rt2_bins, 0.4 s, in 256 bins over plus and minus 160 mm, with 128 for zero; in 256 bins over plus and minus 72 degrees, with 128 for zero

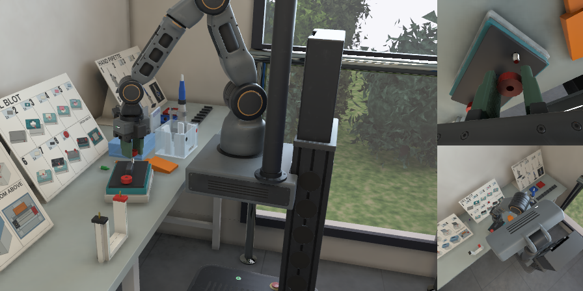R 357 165 101, 1 1 -100, -43 -90 -1, 29. Base. Camera -199 1250 605, 24 -90 -37, -96 -27 4

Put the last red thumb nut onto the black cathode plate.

0 132 122 125 128 128 128 204 128 128 128
